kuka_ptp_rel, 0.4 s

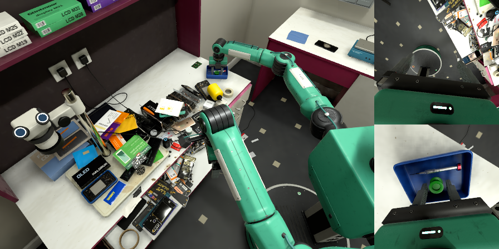R joints 69 88 -72 53 91 -86 65, 398 -881 107, 0 0 -100, -99 17 0, 46. L joints 111 -1 -74 65 -76 112 -108, 569 -101 424, 0 0 -100, 0 -100 0, 110. Torso joints 457. Camera 663 243 1089, -3 -60 -80, -100 9 -3

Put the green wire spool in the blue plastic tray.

R: PTP_REL {A1 1.51, A2 0.18, A3 1.51, A4 0.29, A5 -1.74, A6 -2.47, A7 0.16}
